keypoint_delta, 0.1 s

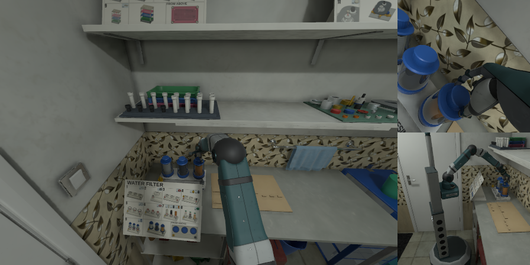R 1 645 727, 0 100 0, -18 0 98, 19, tips -3 24 124, 34 70 126, 6 45 69. Base. Camera 847, 0 50 86, 100 0 0

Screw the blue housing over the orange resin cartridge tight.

R501500500498500507500500492t515504499i488495498m500500499
